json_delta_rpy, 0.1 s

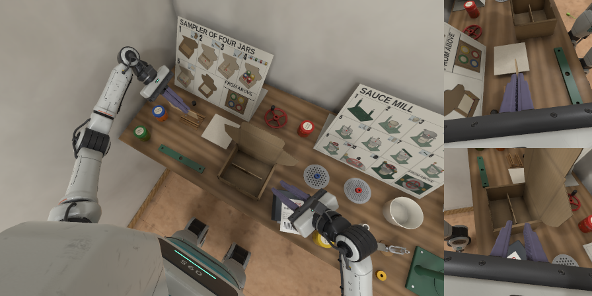R 423 -110 937, 26 66 -70, 93 -37 0, 26. L 529 341 918, 0 -67 -74, -100 -1 0, 2. Base. Camera 267 -30 1624, 25 22 -94, 50 -86 -6

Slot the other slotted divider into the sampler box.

{"left": {"grip": 0.00}, "base": {"forward": -5.1, "left": 0.0, "turn_left": 0.0}}
